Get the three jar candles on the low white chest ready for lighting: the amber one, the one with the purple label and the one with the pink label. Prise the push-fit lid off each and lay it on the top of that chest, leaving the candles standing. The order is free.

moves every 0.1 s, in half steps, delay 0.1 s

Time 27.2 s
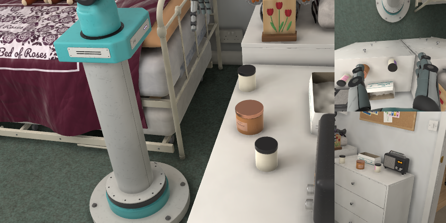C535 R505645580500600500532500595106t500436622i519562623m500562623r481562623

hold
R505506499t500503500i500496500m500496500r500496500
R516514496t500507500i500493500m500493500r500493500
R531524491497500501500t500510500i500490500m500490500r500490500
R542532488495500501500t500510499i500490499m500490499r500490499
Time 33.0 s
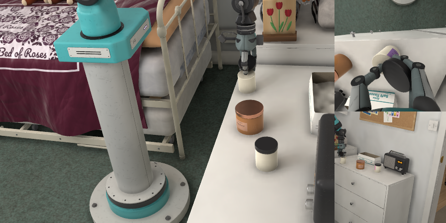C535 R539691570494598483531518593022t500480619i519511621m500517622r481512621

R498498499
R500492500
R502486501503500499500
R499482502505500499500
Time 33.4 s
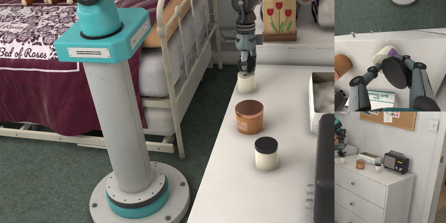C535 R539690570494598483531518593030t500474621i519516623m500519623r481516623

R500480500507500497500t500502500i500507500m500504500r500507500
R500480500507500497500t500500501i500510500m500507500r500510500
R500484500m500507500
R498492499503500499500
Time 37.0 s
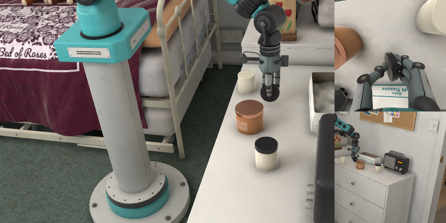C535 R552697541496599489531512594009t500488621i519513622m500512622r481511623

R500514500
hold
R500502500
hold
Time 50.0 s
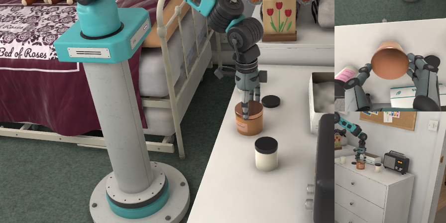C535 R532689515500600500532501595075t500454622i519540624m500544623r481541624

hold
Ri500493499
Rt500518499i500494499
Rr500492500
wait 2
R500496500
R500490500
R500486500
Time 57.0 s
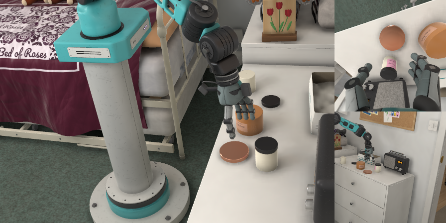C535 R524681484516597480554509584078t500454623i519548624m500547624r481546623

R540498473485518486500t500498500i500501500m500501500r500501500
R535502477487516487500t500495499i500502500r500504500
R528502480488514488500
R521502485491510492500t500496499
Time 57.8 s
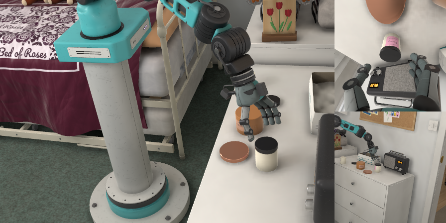C535 R534681477524590463568511572081t500451622i519547624m500547624r481548623

hold
hold
R503514495
R507528488
R507536485
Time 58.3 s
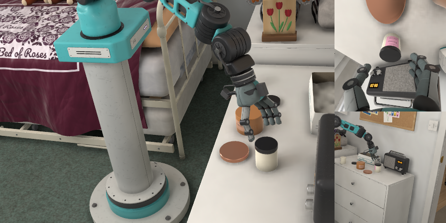C535 R535681476524590464568511572081t500451622i519547624m500547624r481548623

R504536489t500502500r500499500
R505534491t500506500i500496500m500496500r500495500
R503528495t500509500i500493500m500493500r500492500
R502518497t500511500i500490500m500490500r500490500
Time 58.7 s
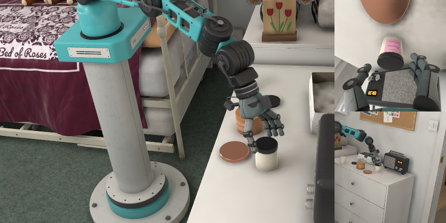C535 R536689474524590464568511572079t500453622i519547624m500546624r481546623

R501510498i500489500m500489500r500489500
Rt500506500i500489500m500489500r500488500
Rt500505500i500489500m500489500r500489500
Rt500506500i500495500m500500499r500495500
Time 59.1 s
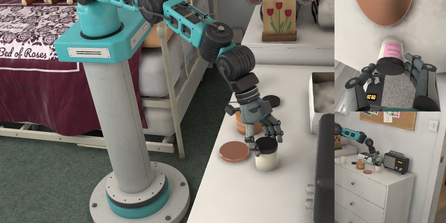C535 R536692473524590464568511572058t500462622i519535624m500535624r481534623

Rt500494500i500495500r500496500
Rt500509499i500495499m500493499r500495499
Rt500523495i500488497m500485498r500488497
Rt500534490i500484496m500481497r500484496
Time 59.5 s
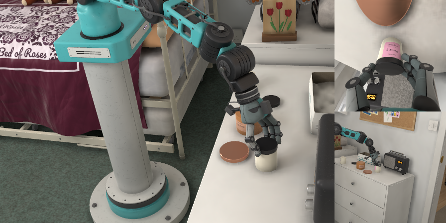C535 R536692473524590464568511572057t500462622i519529624m500533623r481528623

hold
Rt500535488i500480495m500478495r500481495
Rt500534489
Rt500533490i500481496
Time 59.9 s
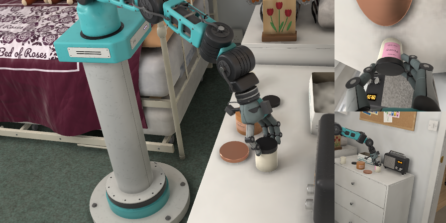C535 R536692473524590464568511572052t500465621i519528623m500532623r481527623

Rt500532491r500482496
hold
Rt500531491i500482496m500479496r500483496
Rt500530491i500483496m500480496
R500500500499500502500
R500502500t500530492
R500502500496500502500
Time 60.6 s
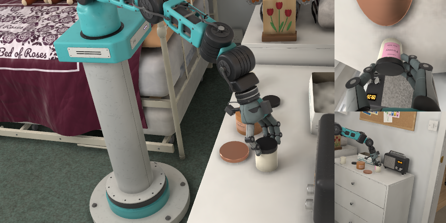C535 R536692473523590463568512572052t500465621i519528623m500532623r481526623

hold
R500504500498500503500
R498504499
R498504499498500503500
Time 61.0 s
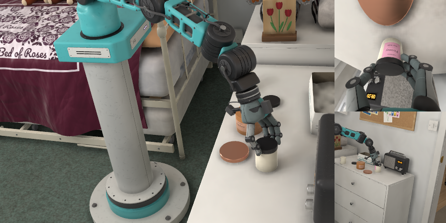C535 R536692473522590462568514572052t500465621i519528623m500532623r481526623

R498506499496500502500
R498506499496500502500
hold
R497506498498500503500
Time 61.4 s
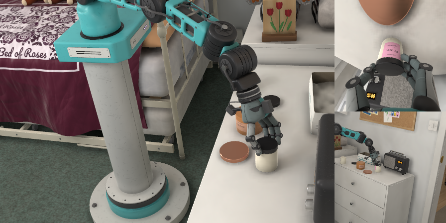C535 R536692473521589460568516572052t500465621i519528623m500532623r481526623

hold
hold
hold
R497508498495500504500
hold
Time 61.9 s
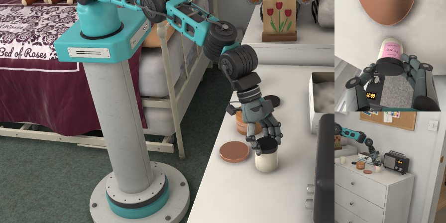C535 R536692473521589460567516572052t500465621i519528623m500532623r481526623

R497508498497502505500
hold
hold
hold
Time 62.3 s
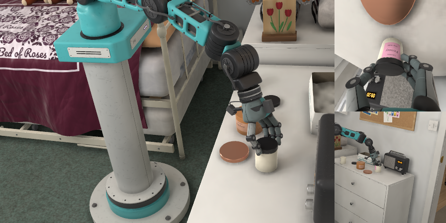C535 R536692473519589459568518571052t500465621i519528623m500531623r481526623

R496510500496500502500
R496510500495500504500
hold
R497512498497500505500t500531491
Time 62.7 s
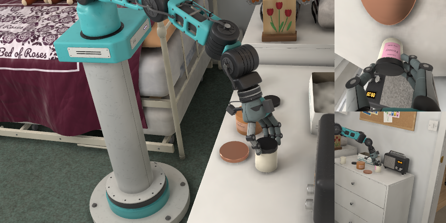C535 R536692473519589458567519571052t500465621i519528623m500531623r481526623

R495512497
hold
hold
hold
R495512497495500504500
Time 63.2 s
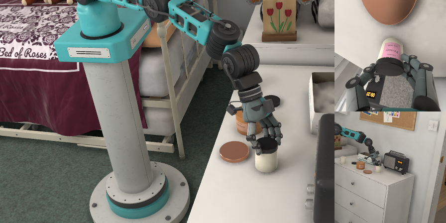C535 R536692473519589458567520572052t500465621i519528623m500531623r481526623

R495514497
R494514499497502505500
R492516498496502507500
hold
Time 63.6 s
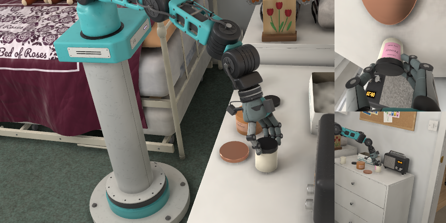C535 R536692473518588457567522571052t500465621i519528623m500531623r481526622

hold
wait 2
R493518496
R493518496494500506500
R492520498
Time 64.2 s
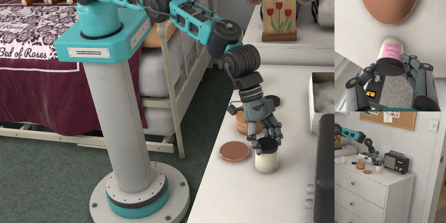C535 R537692473518588456567522571052t500465621i519528622m500531623r481526622

hold
Rt500532490i500481496r500483496
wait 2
R490516497500502504500
R490514497502502501500
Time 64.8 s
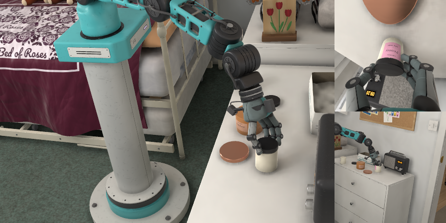C535 R537692473518588456567522571052t500464621i519527622m500531622r481526622

R492512498503500499500
R494508499503500499500
R497506498504500498500
R497504498504500498500
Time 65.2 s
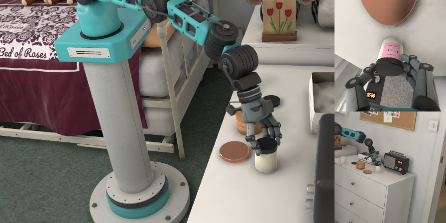C535 R536692473520589459567518572052t500464621i519527622m500531623r481526622

R497502501504500498500
R497498501505500496500
hold
hold
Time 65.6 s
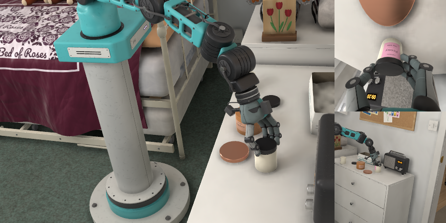C535 R535692473523590463568513572052t500464621i519527623m500531623r481526623

hold
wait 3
R503498499
hold
hold
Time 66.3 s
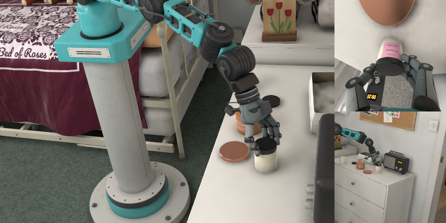C535 R536692473523590463568513572052t500464621i519527623m500531623r481526623

hold
Rt500528494i500485497m500483497r500493499
Rt500513501i500497502m500494502r500505503
Rt500495505i500512504m500513504r500530502
Rt500476502i500526502m500523501r500550491
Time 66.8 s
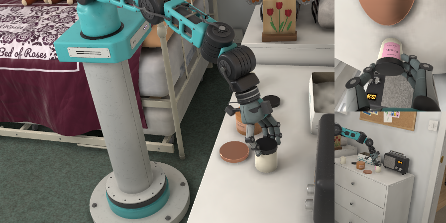C535 R536692473523590462568513572053t500465622i519529624m500532624r481528624

Rt500473499i500529498m500525498r500547486
Rt500478497i500521497m500517497r500532484
Ri500513497m500511497r500514491
Rt500493498r500508494
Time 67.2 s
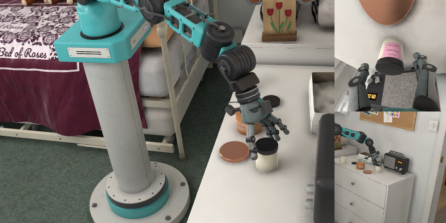C535 R536692473523590463568513572099t500443624i519556625m500557625r481578615

hold
Rt500501499i500496500m500497500
R501500498501500498500t500506499i500492500m500492500
Rt500509500i500490500m500490500
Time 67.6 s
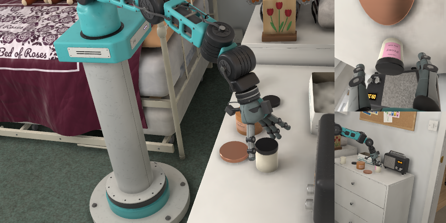C535 R536692473523590463568513572106t500437622i519561624m500561623r481586609

R502500497t500510499i500490499m500489499
R502500497501500498500t500509499i500490499m500489499
R502502497t500508500i500489500m500489500
R502502497503500499500t500507500i500489500m500489500
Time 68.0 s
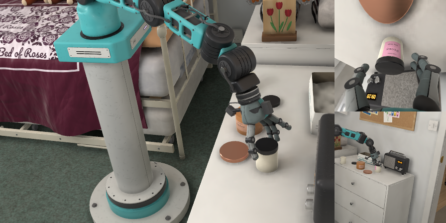C535 R536692472524590463568511572081t500449622i519546623m500546623r481586608

R501500498503500499500t500507499i500489500m500489500
R499500497501500498500t500507499i500489500m500489500
R501500498t500508499i500488500m500489500
Rt500509500i500495500m500500501
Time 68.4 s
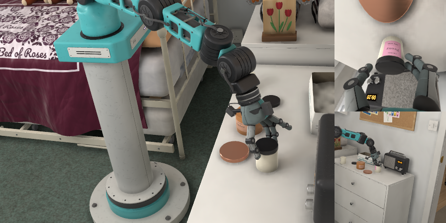C535 R537692472525590464568510573064t500456622i519535623m500535623r481586608

Rt500510500i500495500m500502500
Rt500502501i500499500m500499500
Rt500510499i500490498m500488498r500499501
Rt500523496i500479495m500478495r500496503
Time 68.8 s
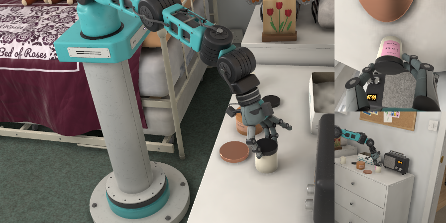C535 R537692472525590464568510572056t500462622i519530623m500533623r481586608

Rt500533491i500472491m500472492r500494505
Rt500533491i500474492m500474493r500495504
Rt500535489i500472491m500472492r500495504
Rr500495504
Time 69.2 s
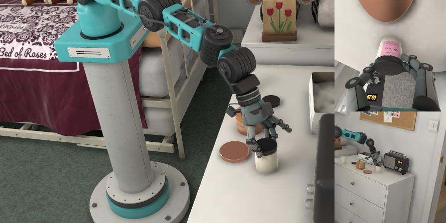C535 R537692472525590464568510572051t500463622i519527623m500529623r481581613

R500502500r500494504
hold
hold
Rt500534490i500471490m500471491r500496503
R499504502499500502500r500495503
